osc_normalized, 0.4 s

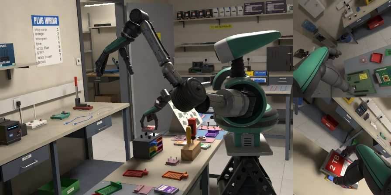R 478 -427 202, 0 -1 -100, 97 -24 1, 64, tips 14 8 125, 23 86 126, 6 86 125, -10 43 56, -22 41 51. L 483 334 623, 0 -1 -100, -100 1 0, 96, tips 15 12 123, 21 -106 124, 4 -106 125, -13 -107 122, -28 -104 102. Base. Camera 170 1654 763, 15 -97 -18, -99 -14 -6

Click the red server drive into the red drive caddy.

[0.000, 0.000, 0.000, 0.000, 0.000, 0.000, -0.02, 0.000, 0.000, 0.000, 0.000, 0.000, 0.000, 0.000, 0.000, 0.000, 0.000, 0.000, 0.000, 0.000, 0.000, 0.000, 0.000, 0.000, 0.000, 0.000, 0.000, 0.000, -1.00, 0.000, 0.000, 0.000, 0.000, 0.000, 0.000, 0.000, 0.000, 0.000, 0.000, 0.000, 0.000, 0.000, 0.000, 0.000, 0.056, 0.417, 0.003]
